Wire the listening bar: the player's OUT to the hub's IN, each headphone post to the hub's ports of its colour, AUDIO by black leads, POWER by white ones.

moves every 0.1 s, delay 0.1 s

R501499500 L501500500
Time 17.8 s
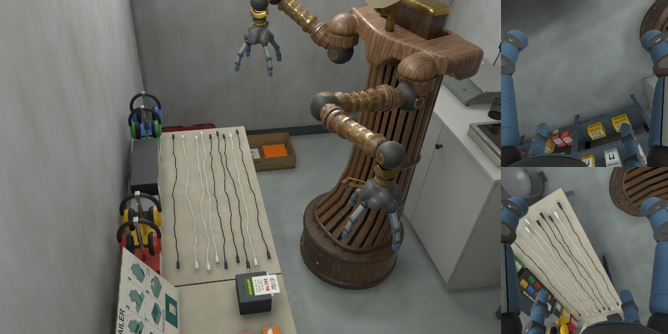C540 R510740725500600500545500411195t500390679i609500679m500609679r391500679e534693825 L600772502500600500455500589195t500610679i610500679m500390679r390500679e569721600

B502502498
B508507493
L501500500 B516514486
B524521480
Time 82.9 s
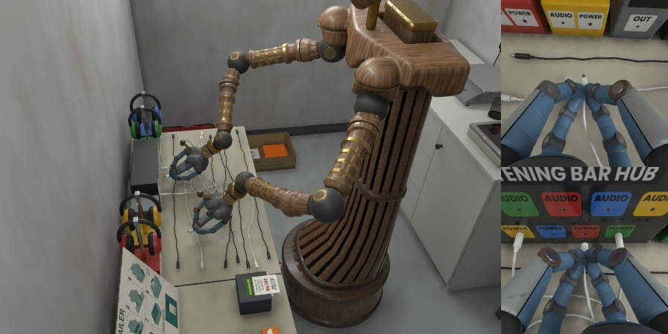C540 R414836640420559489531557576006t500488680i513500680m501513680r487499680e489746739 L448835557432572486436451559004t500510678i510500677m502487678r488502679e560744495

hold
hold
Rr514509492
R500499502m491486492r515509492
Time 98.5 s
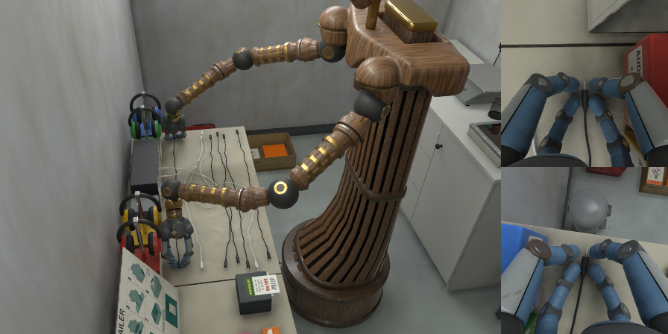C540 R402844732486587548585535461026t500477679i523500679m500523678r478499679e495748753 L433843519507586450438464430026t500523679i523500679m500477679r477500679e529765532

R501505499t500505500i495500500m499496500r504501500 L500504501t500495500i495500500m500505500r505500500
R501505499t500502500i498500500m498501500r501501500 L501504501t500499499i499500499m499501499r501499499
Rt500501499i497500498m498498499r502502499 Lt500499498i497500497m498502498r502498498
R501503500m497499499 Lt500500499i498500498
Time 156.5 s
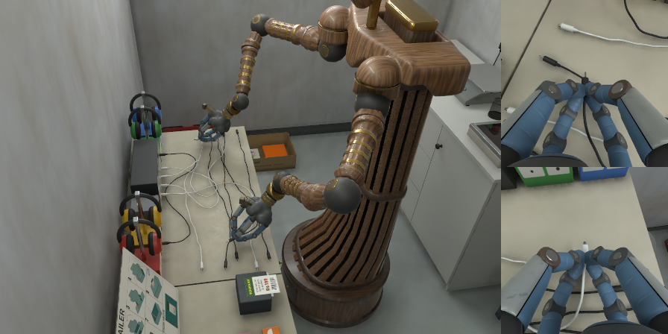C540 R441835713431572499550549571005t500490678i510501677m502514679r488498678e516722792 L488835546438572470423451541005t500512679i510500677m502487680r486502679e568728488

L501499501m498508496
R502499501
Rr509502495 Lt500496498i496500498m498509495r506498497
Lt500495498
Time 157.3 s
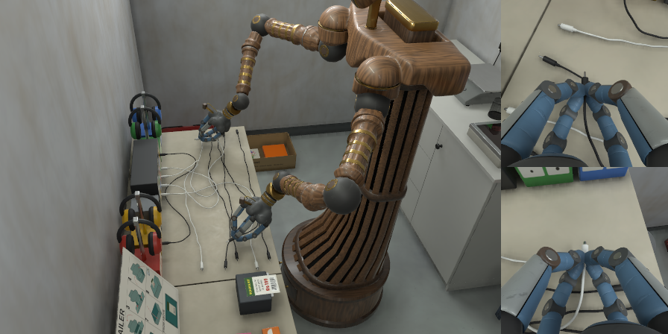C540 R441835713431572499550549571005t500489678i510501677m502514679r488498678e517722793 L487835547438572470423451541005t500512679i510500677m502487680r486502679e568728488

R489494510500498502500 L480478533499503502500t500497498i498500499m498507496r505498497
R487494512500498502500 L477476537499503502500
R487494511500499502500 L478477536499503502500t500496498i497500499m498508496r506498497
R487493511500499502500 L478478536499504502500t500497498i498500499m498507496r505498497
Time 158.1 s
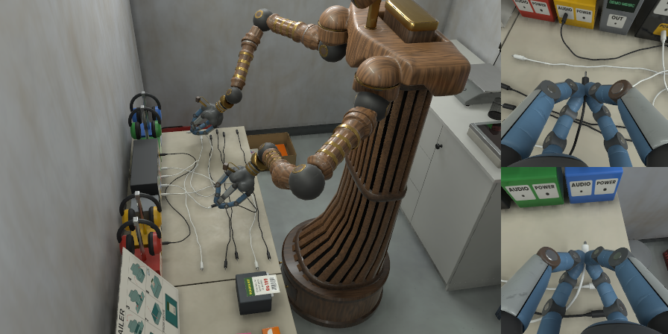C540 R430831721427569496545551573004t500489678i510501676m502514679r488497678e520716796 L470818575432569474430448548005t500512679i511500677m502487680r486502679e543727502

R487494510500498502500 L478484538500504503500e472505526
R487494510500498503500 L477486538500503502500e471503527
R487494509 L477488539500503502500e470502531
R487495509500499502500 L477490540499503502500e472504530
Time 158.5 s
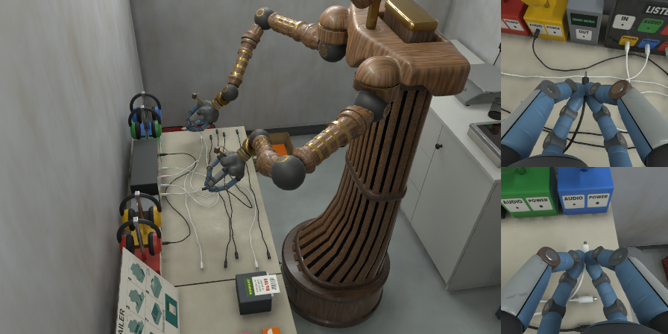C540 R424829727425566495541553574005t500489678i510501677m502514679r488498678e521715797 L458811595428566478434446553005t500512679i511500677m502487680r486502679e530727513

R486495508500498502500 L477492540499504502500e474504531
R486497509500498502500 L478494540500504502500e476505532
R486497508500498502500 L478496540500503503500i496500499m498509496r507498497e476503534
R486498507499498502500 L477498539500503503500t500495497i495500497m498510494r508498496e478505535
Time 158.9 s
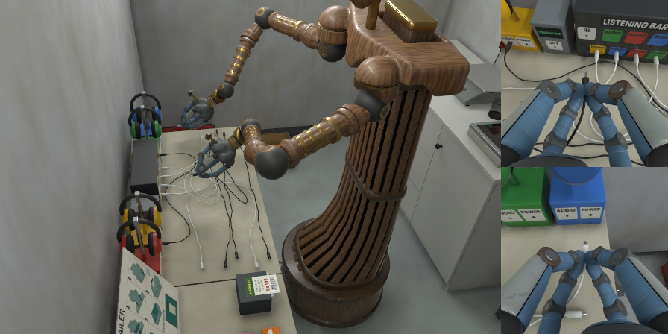C540 R418827730424564493539554575004t500489678i510501677m502514679r488497678e522715798 L449808611426564480438446556005t500512679i511500677m502487680r486502679e518729528

R486500506499499502500 L476500539500504502500t500494497i493500497m498512494r509498495
R486503505500499502500 L476502539500504502500t500493496i493500496m498512493r510498494
R486505502500498503500 L475503538500504503500i492500496m498513493r511498494
R486507501 L474506537500504502500t500492496i491500495m498514492
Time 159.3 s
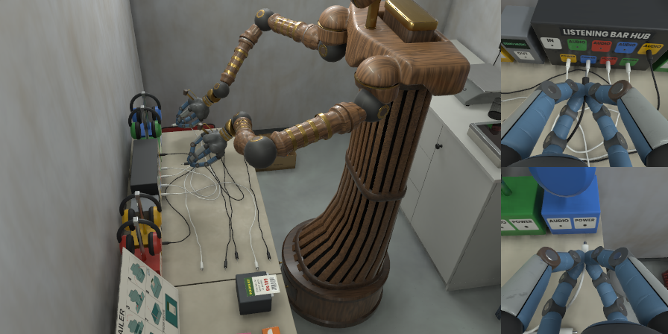C540 R410828734422562490535556575005t500489678i510501677m502514679r488498678e522717797 L436808631423562484443444560004t500511678i510500677m502487680r486502678e510731543

R487509500500499502500t500506497m498488494r510502494 L473510534500504502500t500493496i492500495
R488510498500498502500m498489494r509502495 L471514530500504503500
R490511497500498502500r510502494 L468518523500503502500i492500496m498513493
R490510497r509503495 L466524515500502501500i493500496r509497495
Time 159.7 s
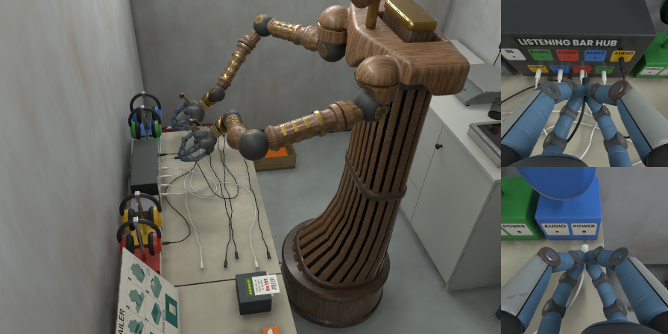C540 R404833734421560488532557576004t500490678i510501677m502514679r488497678e520723796 L425813645421560487447443563004t500511678i510500677m502487680r487503678e504735559

R493508496500500501500 L473521507500502501500
R497503498t500504498i496499498m498491495r507503496 L488510500
Rt500503498m498492496r506502497 L499501497501501501500t500494497
Ri497499498m498493496 Lt500495497i494500497m498511494r507497496
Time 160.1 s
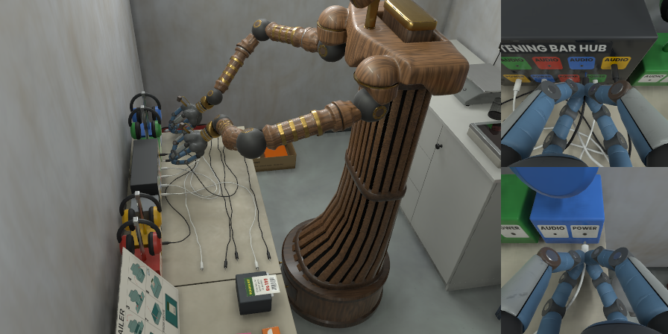C540 R400837733420559488531557576005t500489678i510501677m502514679r488497678e519728794 L414821650420559488448443564004t500511678i510500677m502487680r487503678e503739567

Rt500503498 Lt500496498i496500498m498510495r506497497
L501499499m498509495
R500500499t500504498i496499498m498492496
R500499498i497499499m498493497 L500499498t500496498r506497497
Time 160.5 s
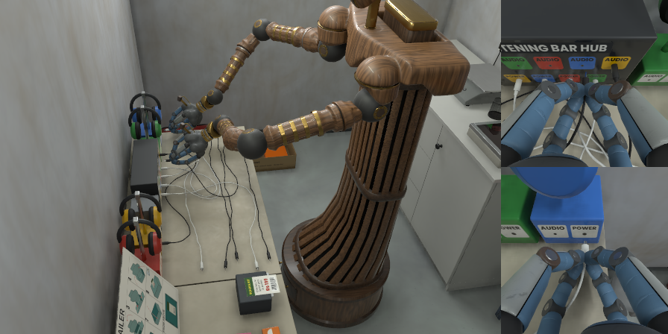C540 R401836733420559488531557576005t500489678i510501676m502514679r487498678e519728794 L414821649420559489449443564005t500511679i510500677m502487680r487502678e503739566

R500498498 Li496500498
Rm498493496 L502499498t500497498i498500499m498508496r504498498
Ri496499498m498492496 Lm498507496
Rm498493496
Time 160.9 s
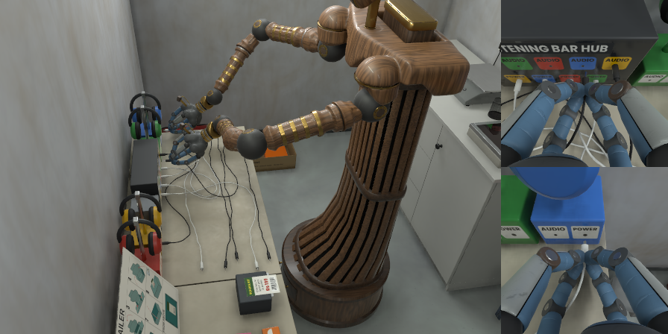C540 R400836733420559488531557576005t500489678i510500677m502514679r487498679e519728794 L414821649420559489449443564005t500511679i510500677m502487680r486502678e503739566

Rm498492496
Rm498493496 L500499499m498508496
R496499499i496499497m498491495r508502495 L496499496
R492499498i497499498m498493496r507502496e495506494 L493500493i497500499
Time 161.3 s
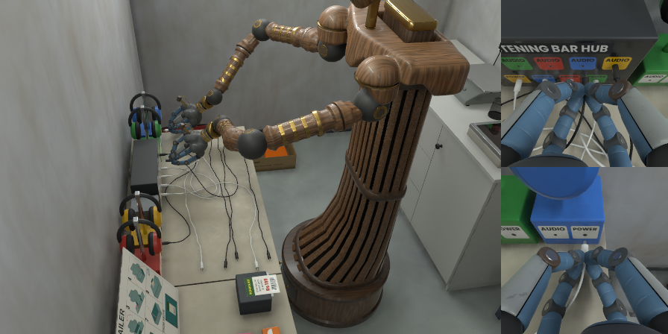C540 R400836733420559488531557576005t500489678i510501677m502513679r487498679e519728794 L414821649420559489449443564006t500512679i511500677m502486680r486502679e503739566

R492501497i496499498m498492496r508502496e494507493 L494500493
R495502498i497500499m498493496r507503497 L497501496
R498501499t500504498 L498502499
L498503499
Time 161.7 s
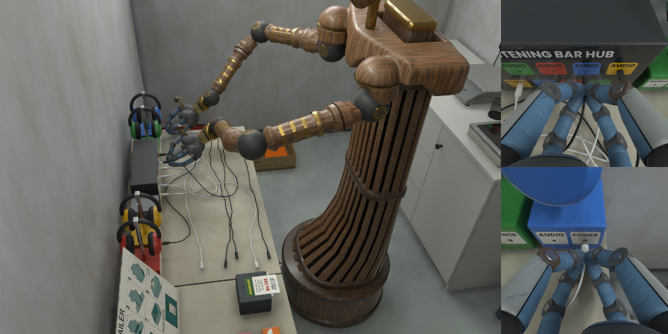C540 R397837732420559488531557576005t500489678i510501677m502514679r487498679e517730792 L411822647420559488449443564006t500511678i510500678m501486680r486502679e503739565

R500497499i496499498m498492496r507502496 L499502499
R499496499t500504498i495499497m498491495r509502495 L499500499
R498497499t500505497i494499496m498489494r510502494 L499497499t500497499
R498499499i493499496 L499496499
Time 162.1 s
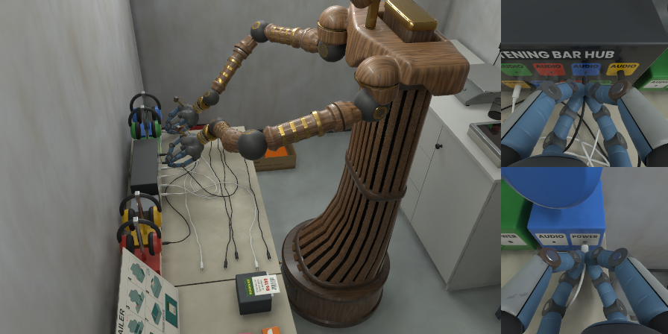C540 R396837732420559488531557576004t500490678i510501677m502513679r488497678e517730792 L410823647420559489449443564005t500511678i510500678m501486680r486502679e503740566

Rt500506496i492499495m498488493r511503494 L499497499
Rt500507496i490500495m498486492r513503493 L499500498
Ri489500494m498485491r514503492 L499500498
hold
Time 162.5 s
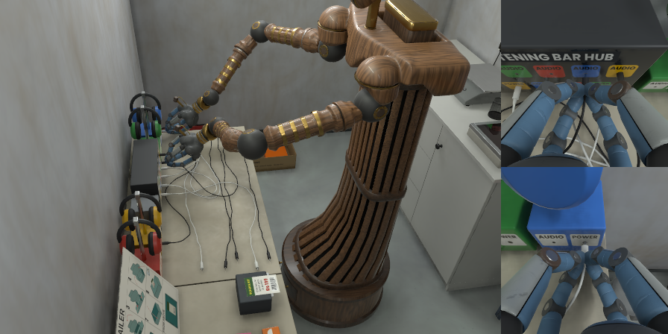C540 R396837732420559488531557576003t500491677i509501676m502513679r489497677e516729791 L409822647420559489449443564005t500511679i511499678m501486680r486502679e503740566

hold
Rt500508496
R497500499
R496501499
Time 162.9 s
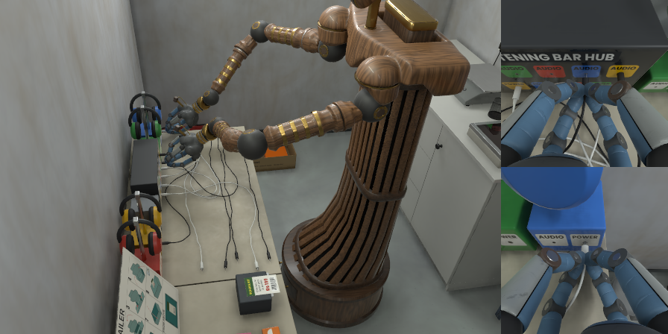C540 R396837732420559488531557576002t500491677i508501676m502513678r489497678e516730791 L409822647420559489449443564005t500511679i511499678m501486680r486502679e503740566

Ri491499495m498486492r513503493
R498500499t500506496i492498495r511503493
Rt500505497i492498496m498487493r511503494
Ri493498496r510503495 Li498501498
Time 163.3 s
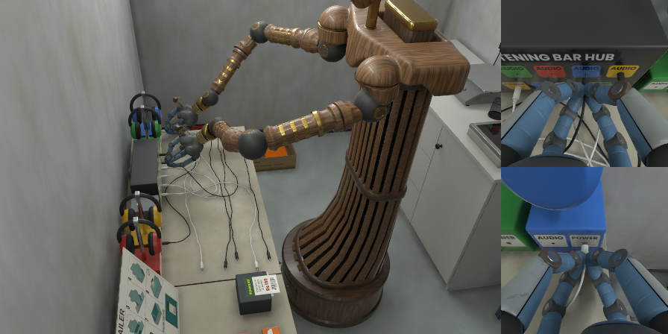C540 R395837732420559488531557576003t500491677i509502676m502514679r489497677e516730791 L409822647420559489449443564005t500511679i511499678m501486680r486502679e503740566

Ri492498496
R498497499 L499499500
R497496499 L498498501i496501498r505498497
R496497499i493498496m499487493 L497498501t500496498i495501498m499510495r507498497
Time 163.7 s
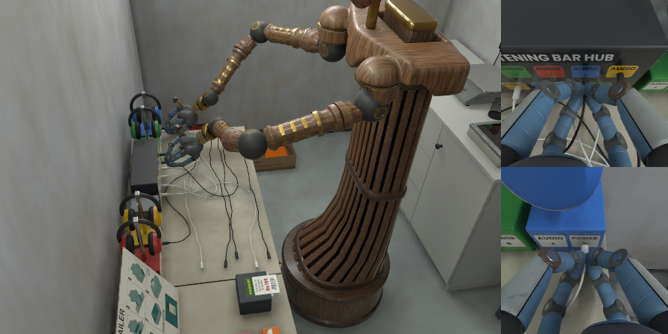C540 R395837732420559488531557576004t500491678i509502677m501514679r488497678e516730791 L409822647420559489449443564005t500511679i511499678m501486680r486502679e503740566

R495498499t500505497r510503495 L497499499
R493498498i494498496m499488494r509502495 L496499498i494501497
R492498498i494498497m499489494 L495499498
R492498498t500498501i502498502m499497500r501502500 L494499498i496501498r506498497
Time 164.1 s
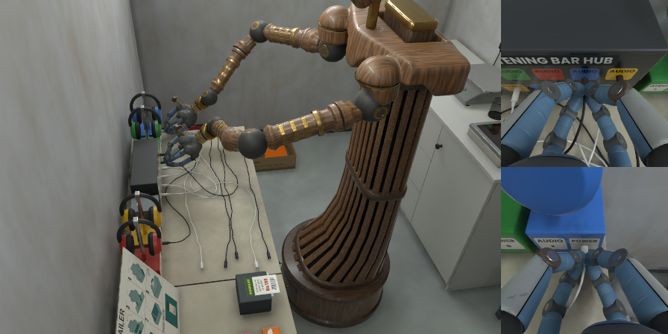C540 R394837732420559488531557576005t500490678i509502677m500515679r487498679e515729790 L408822647420559489449443564005t500511679i511499678m501486680r486502679e503740567

R492498499r502503500 L493499498t500497498m499509495r505498497
Rm500495499 L492499497i497501499m499508496r504498498
L491499497t500498499
Ri500499500m501493497r505502499 L491499497t500496498i496501498m499510495r506498497
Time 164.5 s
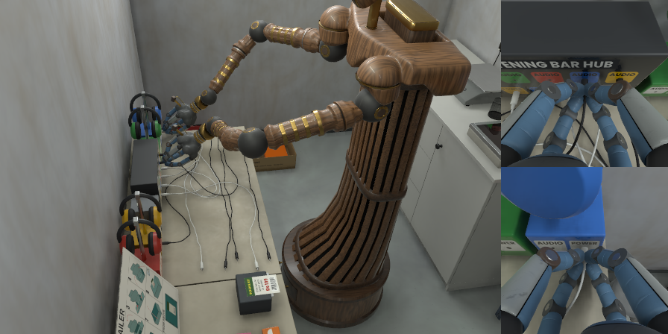C540 R393836732421560488531557576009t500487679i512501679m500516681r485499680e514729789 L406822647420559489449443564005t500511678i511499678m501486680r486502679e503740568

Rm500492497 L491499497t500501501i501501501m500503499r503498500
Rm500492496r506502499 L491499497t500501500m500504498r504498500
Rm500491495 Lr505498500
Rm500490495r506503498 Lm500506497
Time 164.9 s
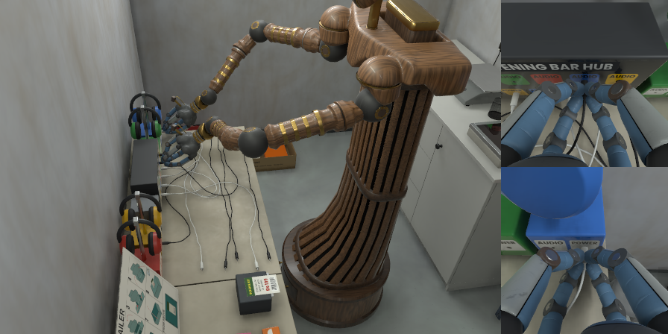C540 R394836732421560488531557576009t500487679i512501679m500516681r486499680e514729789 L406821647420559489449443564009t500512679i512499679m500484681r485500680e503739568

Rm500489495r506503497 Lm500508497r506499499
Rt500498500i503499500m500492495r503503497 Lt500502500i503500500m500505496r503499498
R495500499t500493499i508499500m500498494r497503497 L494500496t500508500i508500500m500499496r496499498
R498500500t500488499i513499500m499504494r490503497 L497500497t500512500i513500500m499494496r489499498
R501499500t500490500m499506495r489503498 L500500498m500493496r488499498
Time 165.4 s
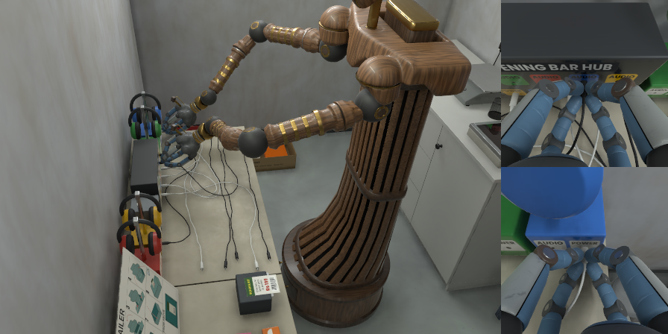C540 R393837732421560488531557576014t500483679i516500678m500516678r485499678e514729789 L405821647420559489449443564016t500517679i516500679m500482678r484500679e503739568

R504498500m499507497r488503500 L503500499m500492498r489499499
R506497499m500506501r493500501 L506498500m500495501
R505496499m500504504r498498502 L506496500m500498503r499501501
R504493500r501498502 L504493500r502501502
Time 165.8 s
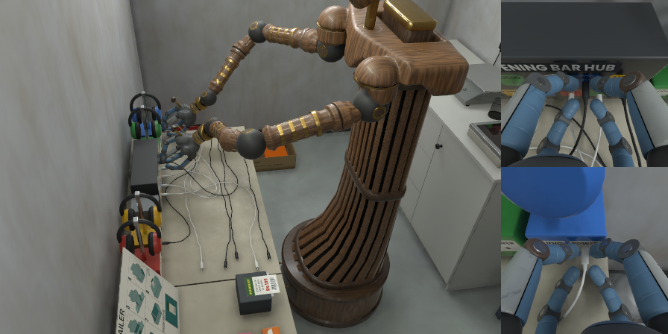C540 R393837732420559488531557576028t500475679i525500679m500523674r474502677e515729790 L405822647420559488449443564030t500525679i525500679m500475676r473499677e503740567

R503490500m500501503 L503490500
R504484500 L504485500
R507479499 L507479500
R514472501 L517471498
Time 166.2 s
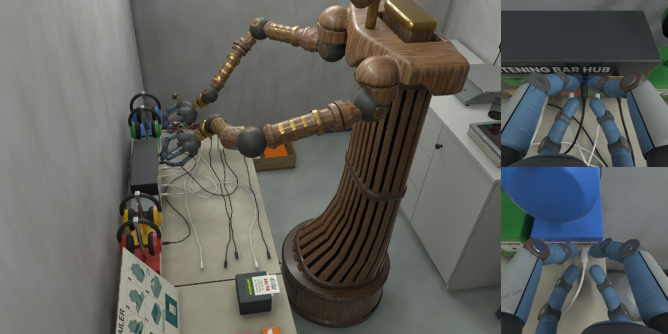C540 R395832732420559488531557576031t500475679i525500679m500525679r475500679e516726791 L407817647420559489449442564031t500525679i525500679m500475678r475500679e503737566

R522469501 L527467493500499499500
R527469496500504498500 L532476480501495498500
R530472491499508496500e498469497 L533487467503491496500
R531476486499509494500e496470495 L532496460503489495500e509497473
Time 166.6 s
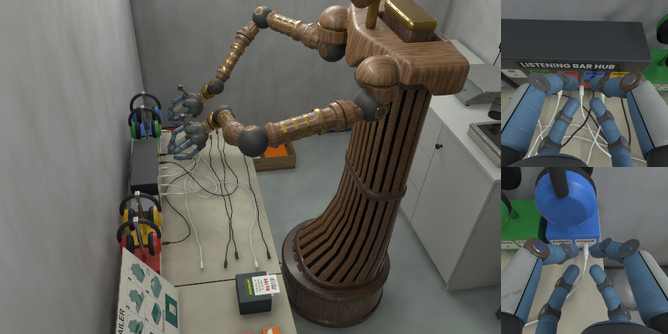C540 R403821732420560490533557575031t500475679i525500679m500525679r475500679e519713795 L417806644421560487447443562031t500525679i525500679m500475678r475500679e504731558

R532479486499510493500e495471493 L531499457503488495500
R532479485499510494500e493472490 L530499457503487495500
R534481485499511494500 L530503457503487494500
R534480485499511494500 L530503457503488494500
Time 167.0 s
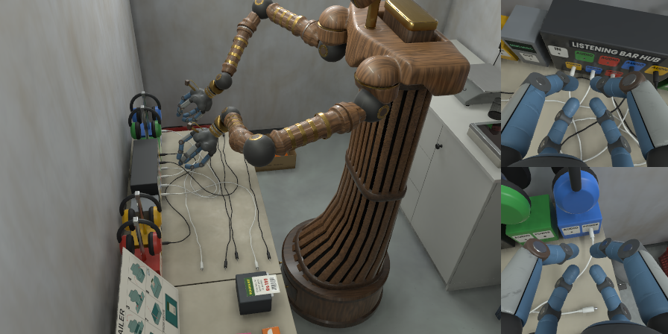C540 R419810726426567501550555567031t500475679i525500679m500525679r475500679e518700793 L431806623429567476432444547031t500525679i525500679m500475678r475500679e509730545

R534480484499510493500 L530503456504488494500
R533481483499510493500 L529504456504487494500
R533481483499511493500 L529505456503487494500
R533482484499511494500 L529506456503487494500
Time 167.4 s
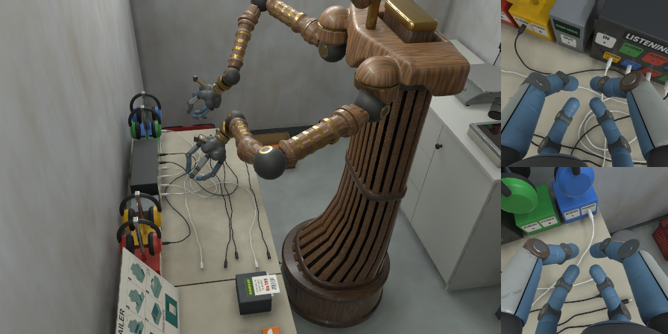C540 R433802720433574510565551557030t500475679i525500679m500525679r475500679e517689789 L444807604440574469420448531031t500525679i525500679m500475678r475500679e517732531

R533482483499511494500e493497492 L528505455503487495500
R534482483499510493500e495506497 L528505455503488495500
R534482484499510493500e493500492 L529505456503488494500
R533482484499511494500e490495487 L529506456503488494500
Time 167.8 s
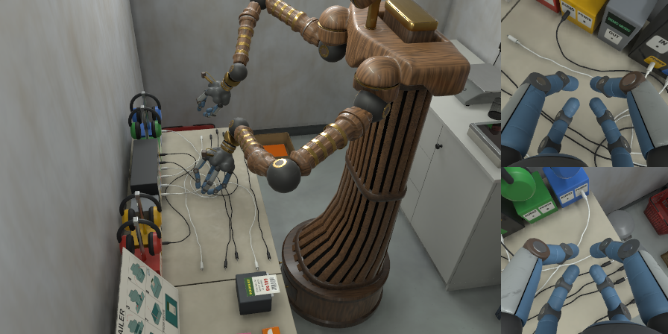C540 R448795713442580518577545545030t500475679i525500679m500525679r475500679e515686787 L456810584452580463412454514031t500525679i525500679m500475678r475500679e527734517

R533482483499511494500e489492484 L528506456504487494500
R533483483499511493500e489491483 L528506455504487494500
R533483483499511493500e489491483 L528505456503488494500
R534483484499511493500e489499486 L528505456503488495500
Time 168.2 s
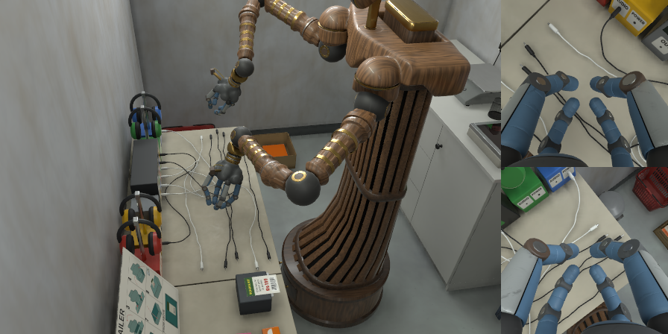C540 R462787707453585525587539531030t500475679i525500679m500525679r475500679e512682782 L468812565466585460408461494031t500525679i525500679m500475678r475500679e541736505

R532484485499510494500e489515494 L526505460503489495500
R520490491499506496500e492518497 L516503476502493496500
R506497497 L505500493
R500500500 L501499501
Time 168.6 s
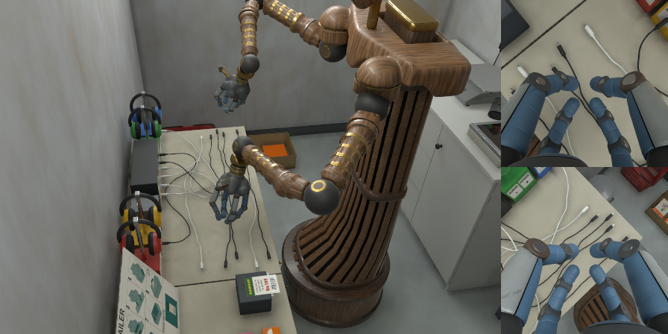C540 R473782701461588528592534521030t500475679i525500679m500525679r475500679e509684780 L477815551476589460408467481031t500525679i525500679m500475678r475500679e554736496

L500499501499500500500
hold
hold
L502499501
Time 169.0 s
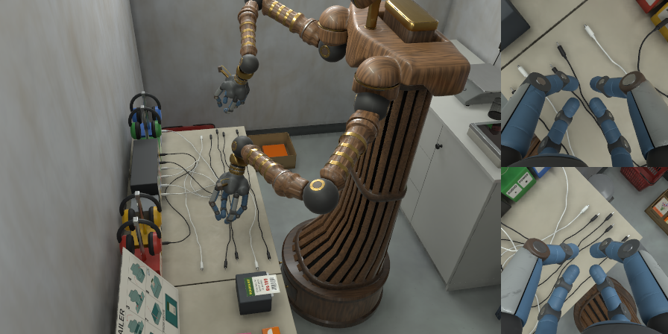C540 R473782702462588528592533520030t500475679i525500679m500525679r475500679e509685779 L477814551477588459407467481031t500525679i525500679m500475678r475500679e554736496

R502499500
hold
hold
R491515507500507500500 L501505491500496500500
R481531514500514500500 L501511482499491500500
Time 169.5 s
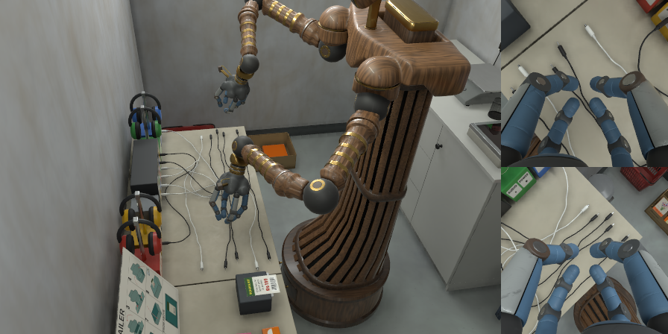C540 R473782701462588528592533520030t500475679i525500679m500525679r475500679e509685779 L477814551477588459407467481031t500525679i525500679m500475678r475500679e554736496

R476538517501517501500 L500515478499489501500
R476538518501517501500 L500515478499490501500
R478537518501517501500 L501514478499490500500
R478536517501517501500e490528493 L501513479499490500500
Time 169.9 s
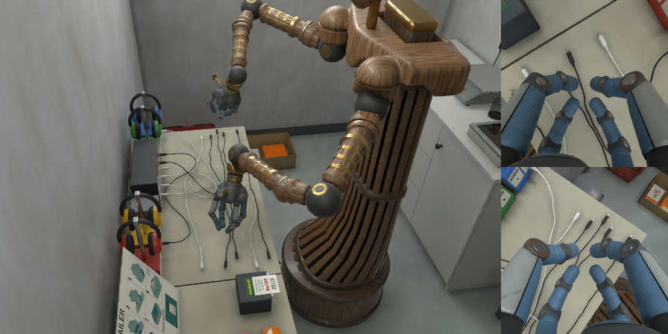C540 R465795707469588536594533501030t500475679i525500679m500525679r475500679e504697778 L477820543482588456411466470031t500525679i525500679m500475678r475500679e557740496

R478536517500517501500e491529491 L501514480499489501500
R477536517500517501500e492529492 L501514479499489501500
R477537517501517501500 L501515479499490500500
R477537517501516502500 L500515480499490500500
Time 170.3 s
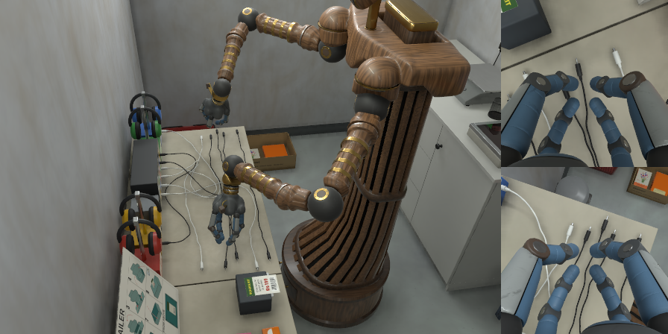C540 R455812715479588543591533477030t500475679i525500679m500525679r475500679e501709775 L477826534489587453417466456031t500525679i525500679m500475678r475500679e559744496

R478538517500516502500 L501517481499490501500
R478536517500515501500 L501516482499490501500
R478537517500511501500 L501519484499493500500
R479536515500507501500e496525488 L500520487500496500500
